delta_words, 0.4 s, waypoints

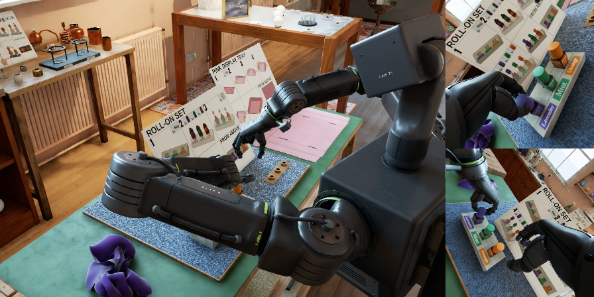R 79 607 961, 0 100 0, -99 0 14, 41, tips 12 12 105, 20 66 106, 6 67 106, -8 34 55, -18 33 50. L -34 704 843, 0 100 0, 50 0 -86, 18, tips 13 -24 104, 20 -54 105, 5 -54 105, -8 -34 53, -17 -33 48. Base. Camera 1678, 0 52 85, 100 0 0

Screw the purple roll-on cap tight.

R right 0 tipaway 0 open 1t500500500i500500500m500500500r500500500l500500500 L down 1 cw 40 close 15t502478492i498512496m500510496r500500498l500500497 B500500500
